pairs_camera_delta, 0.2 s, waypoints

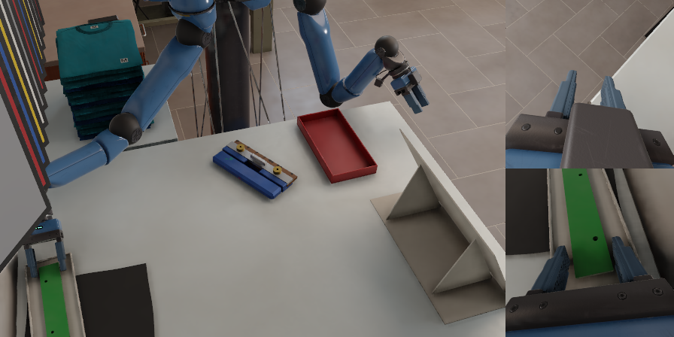R -523 259 1390, 24 96 -15, -96 20 -20, 61. L 549 -204 1773, 55 82 18, -63 55 -55, 37. Camera 1186, 0 -71 -70

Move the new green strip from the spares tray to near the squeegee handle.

R: position x=-1 y=+0 z=+0 rotation rx=+0.7 ry=-0.6 rz=+0.2 grip=-21 | L: position x=+0 y=+0 z=+0
